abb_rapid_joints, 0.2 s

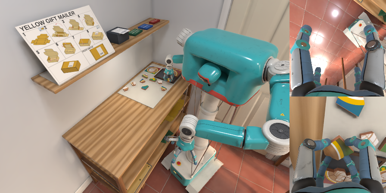R joints -55 -3 44 118 36 -82 49, -96 -494 886, -3 -1 -100, -25 -97 1, 42, tips 0 -29 123, 28 0 122, 0 27 122, -29 0 122. L joints 71 38 -77 91 -101 80 -23, 462 139 1042, 0 0 -100, 0 -100 0, 126, tips 0 73 123, 73 0 123, 0 -73 123, -73 0 123. Torso joints 648. Base. Camera 851 364 1797, -45 -60 -66, -77 63 -5
T_ROB_R: MoveAbsJ [-55.3,-3.2,43.8,118.0,36.3,-81.6,48.8], vmax, fine, tool0;
T_ROB_R: g_MoveTo 42.2;
T_ROB_R: Set_thumb [0.0,-28.5,122.6];
T_ROB_R: Set_index [28.3,0.0,122.5];
T_ROB_R: Set_middle [0.0,27.0,122.5];
T_ROB_R: Set_ring [-28.8,0.0,122.4];
T_ROB_L: MoveAbsJ [70.5,38.2,-77.4,91.3,-101.4,79.7,-22.9], vmax, fine, tool0;
T_ROB_L: g_MoveTo 126.1;
T_ROB_L: Set_thumb [0.0,72.7,123.1];
T_ROB_L: Set_index [72.8,0.0,123.1];
T_ROB_L: Set_middle [0.0,-72.8,123.1];
T_ROB_L: Set_ring [-72.8,0.0,123.1];
Set_torso [648.2];
Set_base [0.0,0.0,0.0];

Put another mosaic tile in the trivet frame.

T_ROB_R: MoveAbsJ [-55.2,-3.9,45.9,116.7,35.5,-81.8,26.3], vmax, fine, tool0;
T_ROB_R: g_MoveTo 27.6;
T_ROB_R: Set_thumb [0.0,-13.2,117.1];
T_ROB_R: Set_index [5.2,0.0,112.9];
T_ROB_R: Set_middle [0.0,6.0,113.5];
T_ROB_R: Set_ring [-6.9,0.0,113.2];
